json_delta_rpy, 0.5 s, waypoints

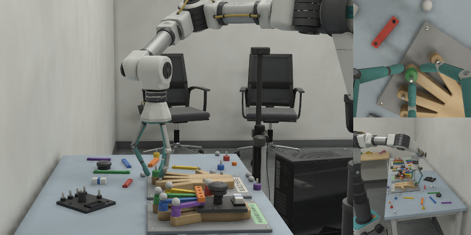R 438 -406 46, 0 0 -100, -83 56 0, 34, tips 0 -23 199, 20 11 200, -20 12 200. Base. Camera 1352 867 458, -60 -78 -16, -79 61 0

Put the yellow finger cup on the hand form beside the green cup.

{"arm": {"position": {"x": -37.9, "y": -52.2, "z": 21.9}, "rotation": {"roll": 0.0, "pitch": -0.1, "yaw": 0.0}, "thumb": {"thumb_x": 0.0, "thumb_y": -0.4, "thumb_z": 0.0}, "index": {"index_x": 0.2, "index_y": -0.2, "index_z": -0.1}, "middle": {"middle_x": -0.2, "middle_y": 0.0, "middle_z": 0.0}}, "base": {"forward": 0.1, "left": -0.1, "turn_left": 0.0}}
